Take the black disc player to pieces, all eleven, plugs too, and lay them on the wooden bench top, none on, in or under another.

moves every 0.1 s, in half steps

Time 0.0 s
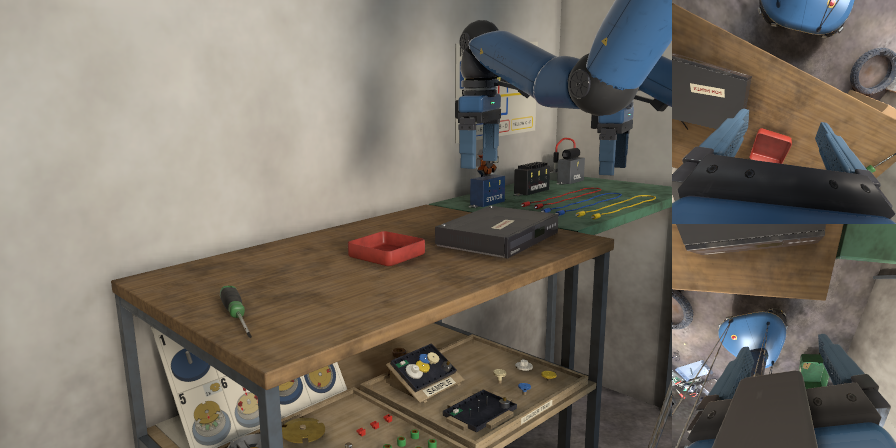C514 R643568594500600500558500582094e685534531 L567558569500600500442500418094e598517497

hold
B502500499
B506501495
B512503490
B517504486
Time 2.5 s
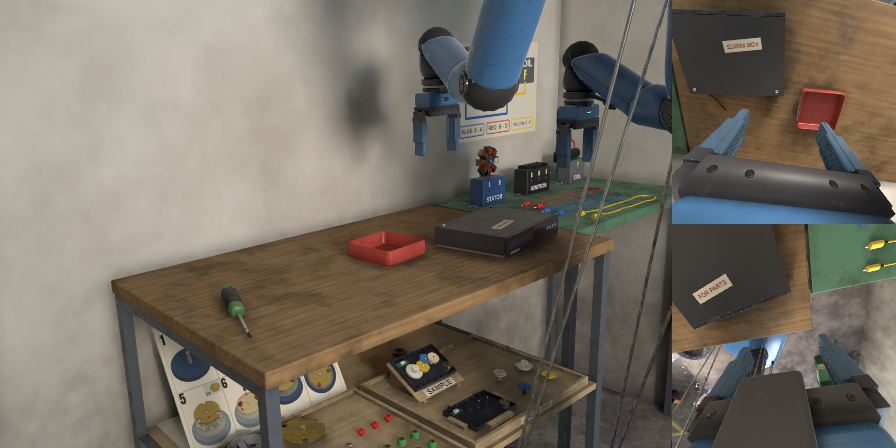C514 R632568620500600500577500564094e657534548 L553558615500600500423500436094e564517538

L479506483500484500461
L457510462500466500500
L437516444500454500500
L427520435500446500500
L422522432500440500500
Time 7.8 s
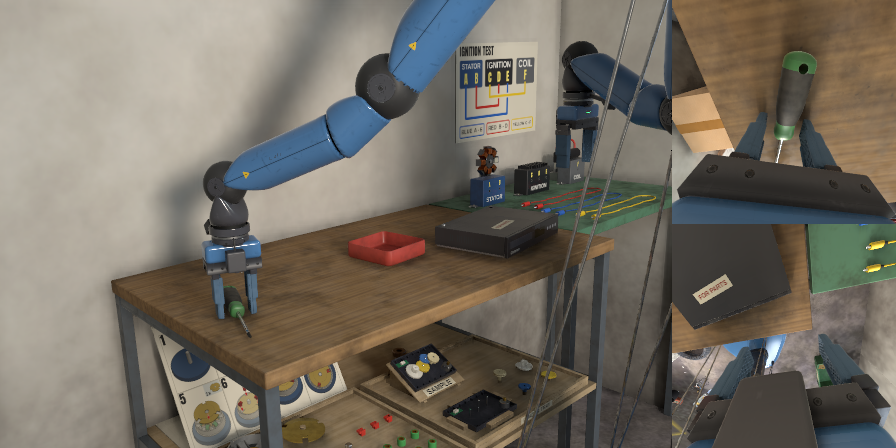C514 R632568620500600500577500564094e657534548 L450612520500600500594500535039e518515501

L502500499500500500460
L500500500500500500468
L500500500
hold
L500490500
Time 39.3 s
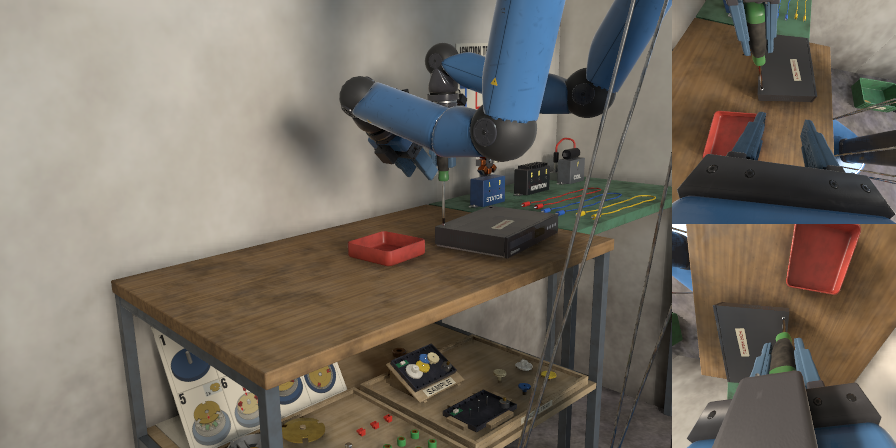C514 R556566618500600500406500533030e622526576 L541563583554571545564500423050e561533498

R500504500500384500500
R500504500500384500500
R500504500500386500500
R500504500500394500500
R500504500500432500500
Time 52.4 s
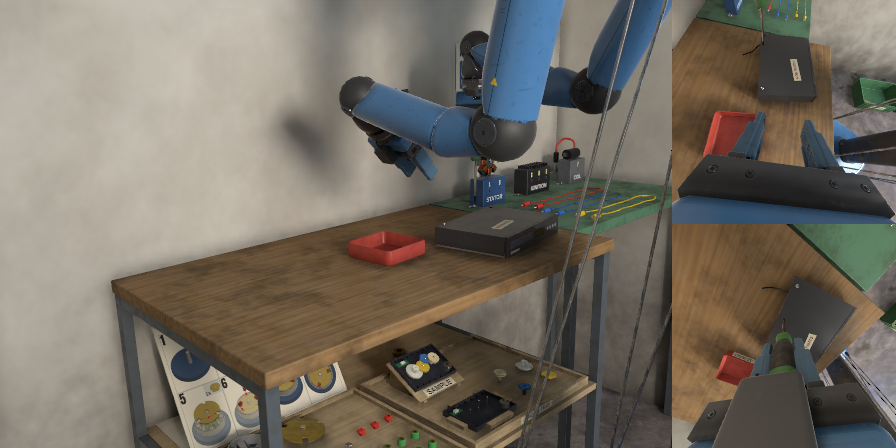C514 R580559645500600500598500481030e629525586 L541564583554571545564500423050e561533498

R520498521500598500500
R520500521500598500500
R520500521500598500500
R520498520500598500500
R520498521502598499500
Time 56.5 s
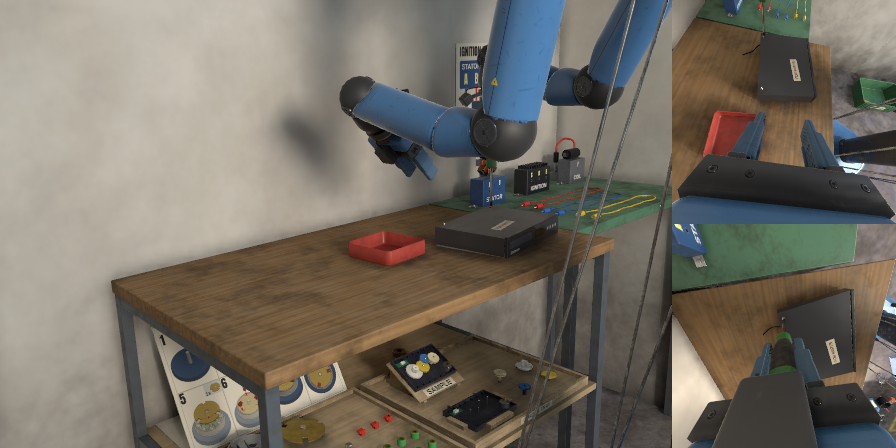C514 R593566660500600500575500434030e633523593 L541563583554571545564500423050e561533498

R500508500500388500500
R500508500500388500500
R500508500500386500500
R500508500500386500500
R500508500500388500500
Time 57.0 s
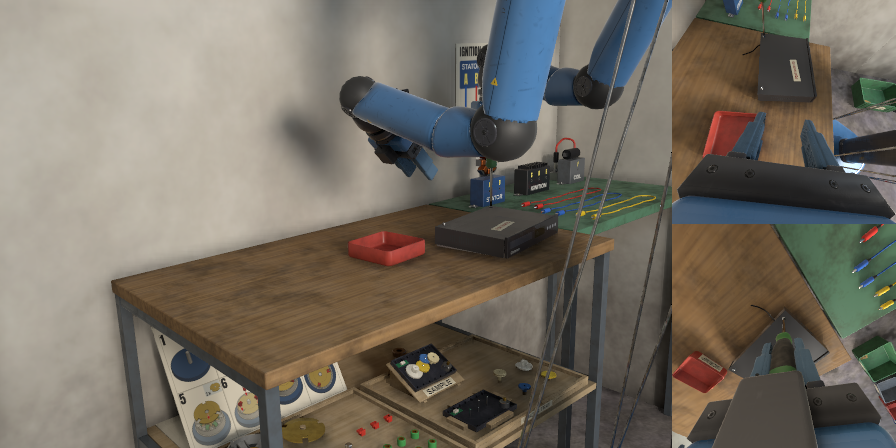C514 R593566660500600500594500533030e633523593 L541563583554571545564500423050e561533498

R500508500500388500500
R500508500500386500500
R500508500500386500500
R500508500500388500500
R500508500500388500500
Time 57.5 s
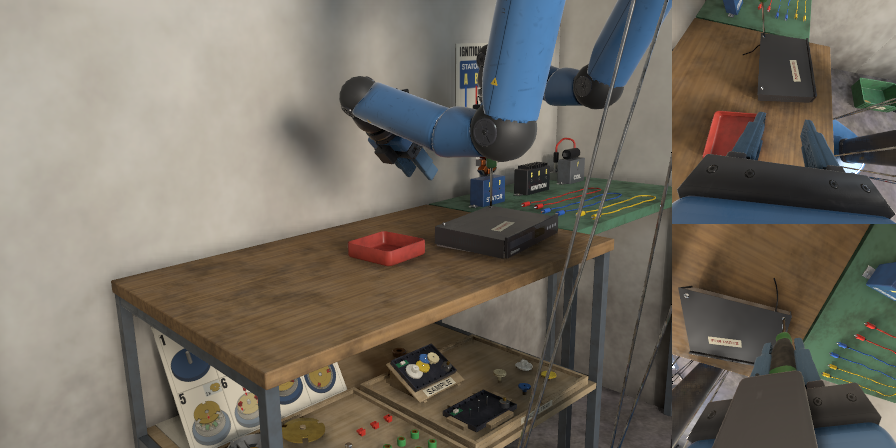C514 R593566660500600500517500599030e632523593 L541563583554571545564500423050e561533498

R500508500500386500500
R500508500501386502500
R500508500501388502500
R500508500500388500500
R500508500500386500500
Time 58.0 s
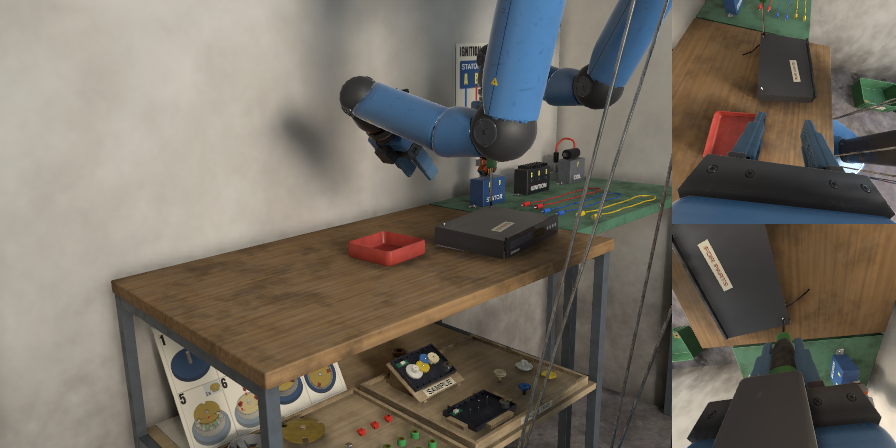C514 R593566660500600500422500563030e632523593 L541563583554571545564500423050e561533498

R500508500500386500500
R502508499500388500500
R502508499501388502500
R502508499500394500500
R500508500500434500500
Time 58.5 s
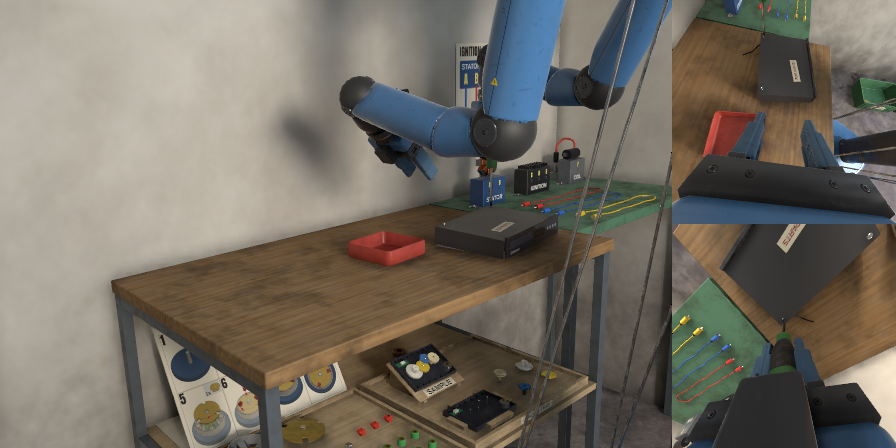C514 R593566660500600500405500469030e633523592 L541563583554571545564500423050e561533498

R501508502500476500500
hold
hold
R500498500
R500490500500508500500
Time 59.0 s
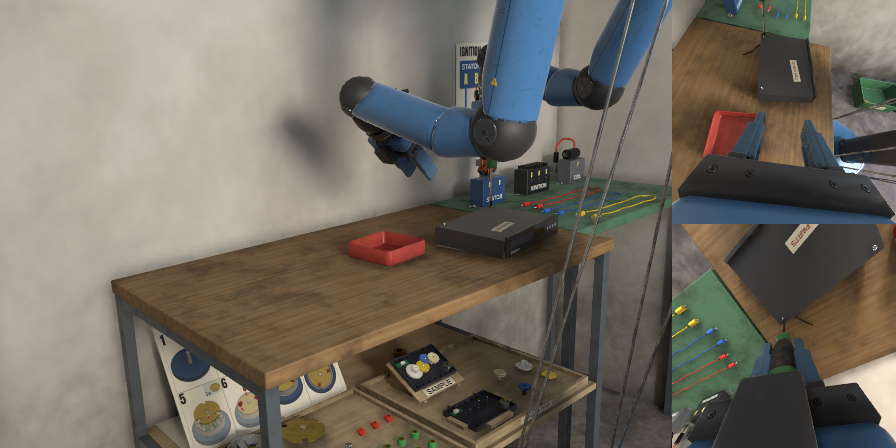C514 R593566660500600500406500465030e633523592 L541564583554571545564500423050e561533498

R500488500500548500500
R500492500500590500500
R499496498500610500500
R499498498500612500500
R500500500500612500500
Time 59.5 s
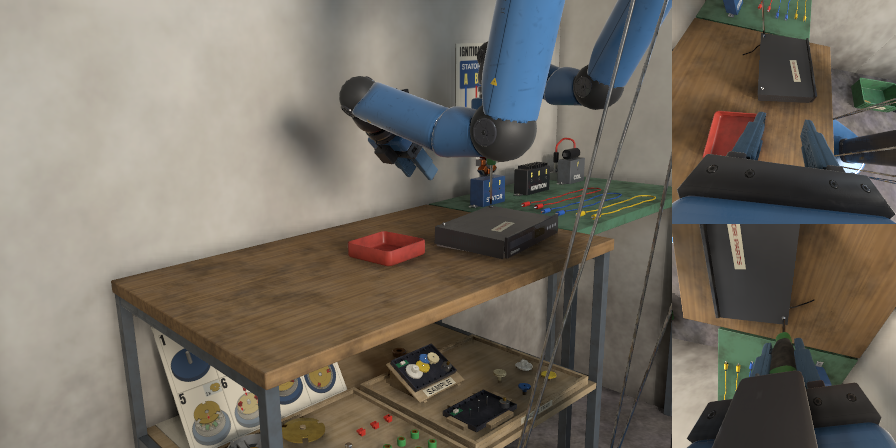C514 R593565660500600500414500551030e633523593 L541563583554571545564500423050e561533498

R500500500500612500500
R500500500500612500500
R500500500500614500500
R500498500500614500500
R500498500500614500500
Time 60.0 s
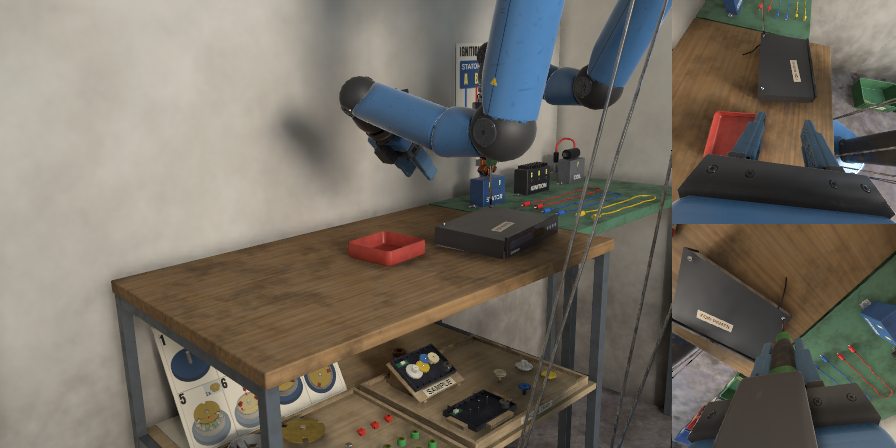C514 R593565660500600500504500600030e632523593 L541563583554571545564500423050e561533498

R500498500500612500500
R500500500500612500500
R500500500500614500500
R502498499500614500500
R502498499500612500500
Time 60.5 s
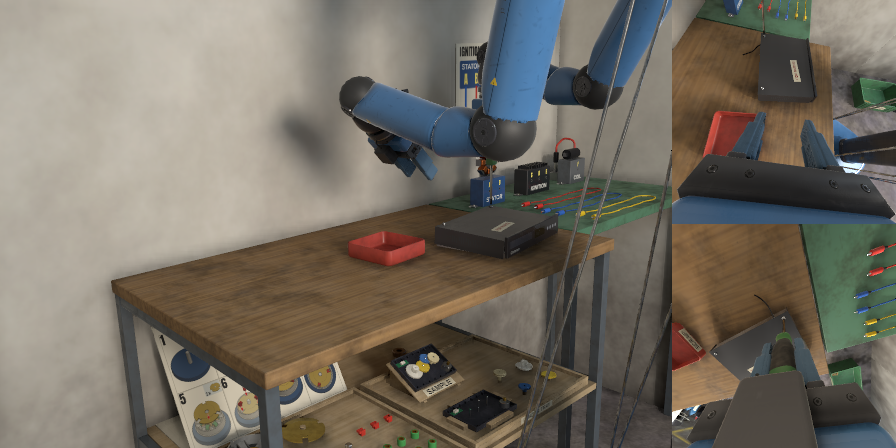C514 R593565660500600500590500544030e632523593 L541564583554571545564500423050e561533498

R502500499500612500500
R500500500500614500500
R500498500500614500500
R500498500500612500500
R502498499500614500500
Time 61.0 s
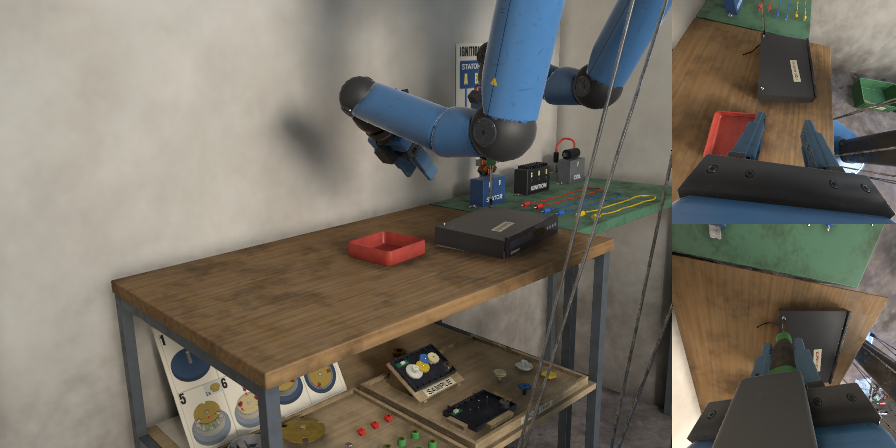C514 R593565660500600500587500451030e632523593 L541564583554571545564500423050e561533498

R502498499500614500500
R499500498502606499500
R499508498502566499500
R500512500500514500500
R500508500500456500500
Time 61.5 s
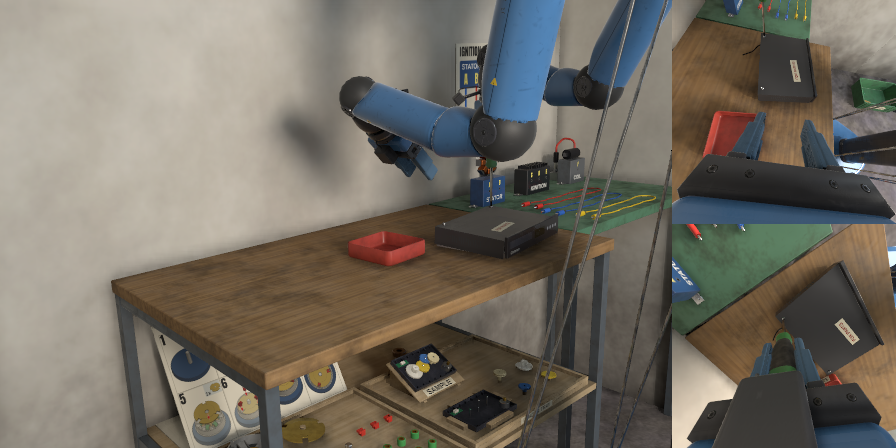C514 R593566660500600500539500408030e633523593 L541563583554571545564500423050e561533498

R500504500500410500500
R500504500500390500500
R501504502500386500500
R501504502500384500500
R501504502500384500500
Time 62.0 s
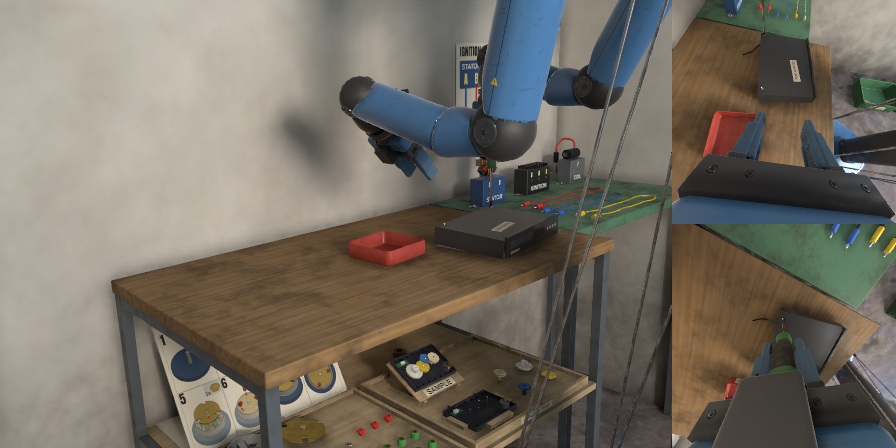C514 R593566660500600500599500486030e633523593 L541563583554571545564500423050e561533498

R500504500500386500500
R500504500500386500500
R500504500500386500500
R500504500500384500500
R500504500500384500500
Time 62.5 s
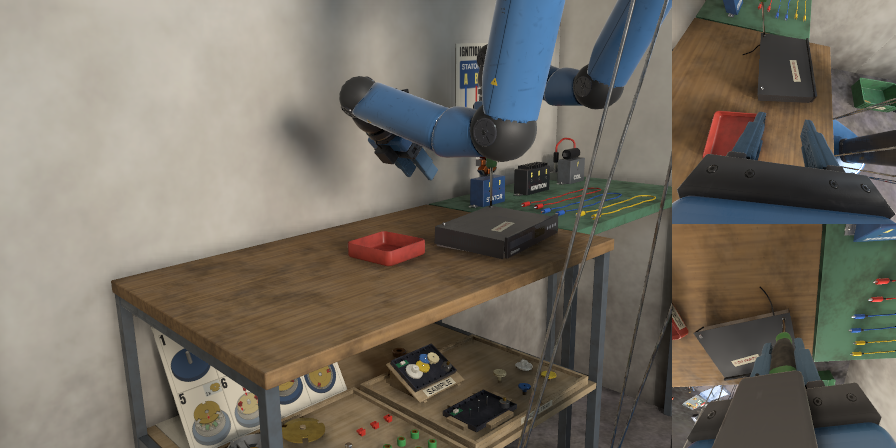C514 R593566660500600500559500581030e633523593 L541563583554571545564500423050e561533498

R500504500500386500500
R500504500500386500500
R500504500500384500500
R500504500500384500500
R500504500501386502500
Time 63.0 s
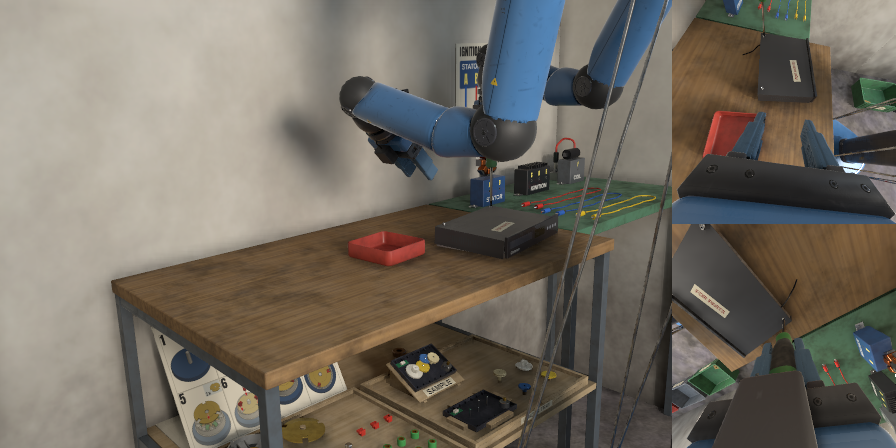C514 R593566660500600499457501590030e632523593 L541563583554571545564500423050e561533498

R502504499501386502500
R500504500500384500500
R500504500500386500500
R502504499500386500500
R502504499501384502500
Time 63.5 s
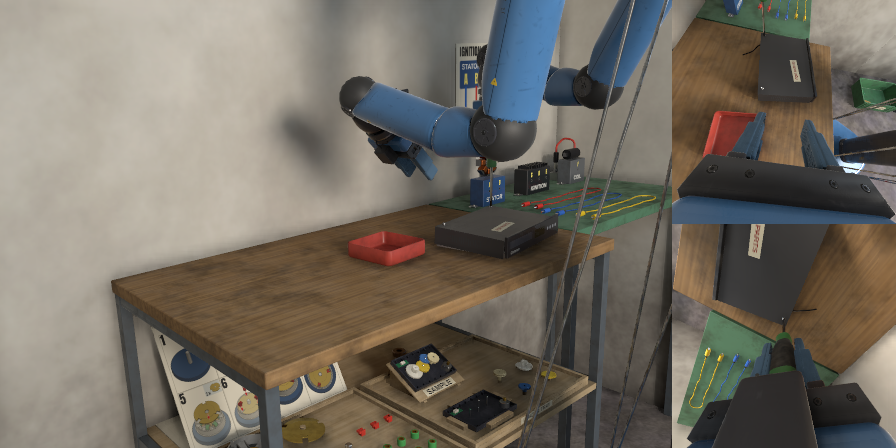C514 R593566660500600500400500504030e633523593 L541563583554571545564500423050e561533498

R502504499500392500500
R500504500500434500500
R500504500500476500500
hold
hold
R500496500
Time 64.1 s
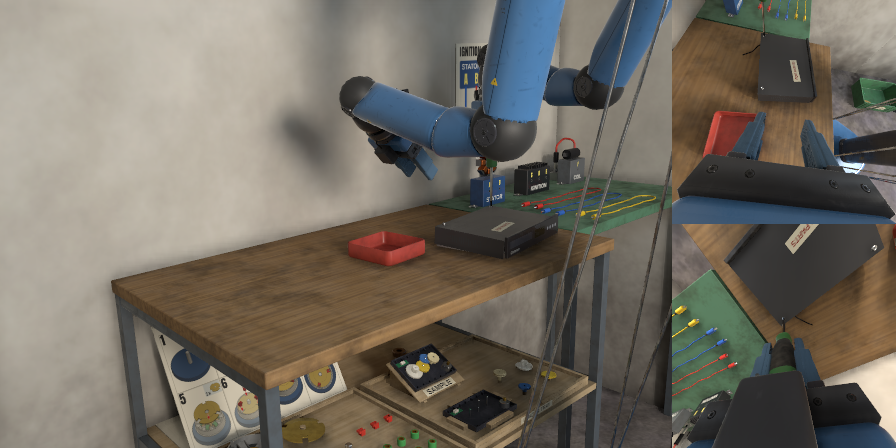C514 R593566660500600500406500465030e633523593 L541563583554571545564500423050e561533498

R500490500500508500500
R500488500500548500500
R500494500500590500500
R499498498500610500500
R499498498500612500500
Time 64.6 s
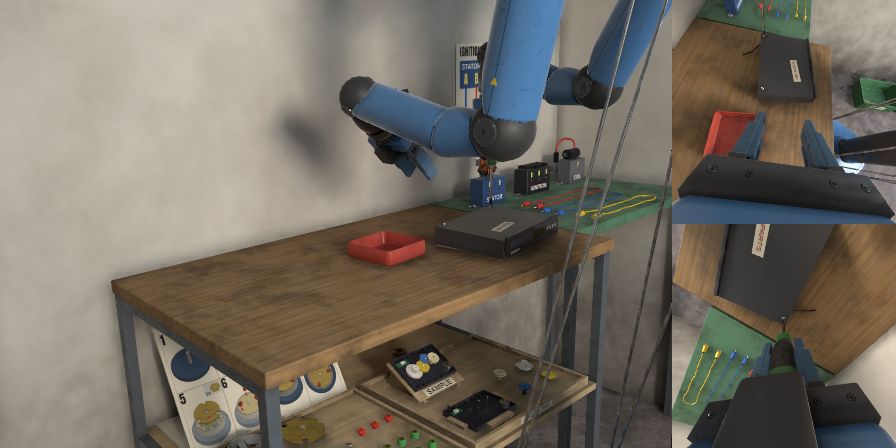C514 R593565660500600500402500521030e633523593 L541563583554571545564500423050e561533498

R500498500500612500500
R500500500500612500500
R500500500500614500500
R500500500500614500500
R500498500500612500500
